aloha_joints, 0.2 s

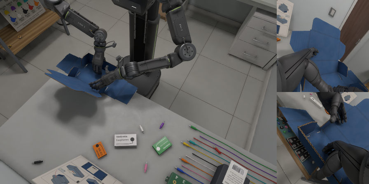R joints 86 18 -122 114 36 -64 103, 417 7 828, -10 -2 -100, 96 27 -10, 70, tips 13 -2 105, 18 80 105, 4 81 106, -11 81 102, -23 81 89. L joints 32 47 -54 103 76 -21 50, 516 61 909, -7 -90 -44, -100 5 4, 81, tips 13 31 89, 17 -110 90, 3 -111 91, -11 -111 88, -26 -104 71. Torso joints 737. Base. Camera 919 529 1740, -44 -23 -86, -51 86 3
[0.566, 0.814, -0.948, 1.796, 1.326, -0.364, 0.877, 1.00, 0.013, 0.031, 0.089, 0.017, -0.110, 0.090, 0.003, -0.111, 0.091, -0.011, -0.111, 0.088, -0.026, -0.104, 0.071, 1.502, 0.308, -2.135, 1.989, 0.621, -1.116, 1.804, 0.87, 0.013, -0.002, 0.105, 0.018, 0.080, 0.105, 0.004, 0.081, 0.106, -0.011, 0.081, 0.102, -0.023, 0.081, 0.089, 0.737, 0.000, 0.000, 0.000]

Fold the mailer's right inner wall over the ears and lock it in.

[0.557, 0.807, -0.957, 1.779, 1.328, -0.346, 0.846, 1.00, 0.012, 0.031, 0.089, 0.017, -0.110, 0.090, 0.003, -0.110, 0.091, -0.011, -0.111, 0.088, -0.026, -0.105, 0.070, 1.475, 0.297, -2.139, 1.929, 0.660, -1.070, 1.765, 0.87, 0.013, -0.002, 0.105, 0.018, 0.080, 0.105, 0.004, 0.082, 0.105, -0.011, 0.081, 0.102, -0.023, 0.081, 0.090, 0.737, 0.000, 0.000, 0.000]
